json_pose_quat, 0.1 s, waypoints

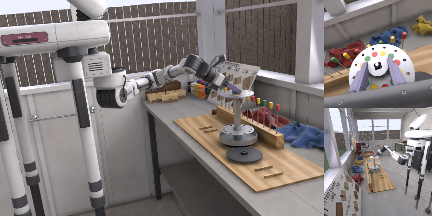R 748 -113 1089, 82 -12 -56, -15 -99 0, 39. Base. Camera 111 -1238 1376, 25 93 -26, 96 -28 -8
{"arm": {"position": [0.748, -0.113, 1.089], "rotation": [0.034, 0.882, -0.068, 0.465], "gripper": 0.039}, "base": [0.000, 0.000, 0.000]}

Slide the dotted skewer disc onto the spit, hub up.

{"arm": {"position": [0.747, -0.114, 1.080], "rotation": [0.037, 0.885, -0.066, 0.459], "gripper": 0.030}, "base": [0.000, 0.001, 0.000]}
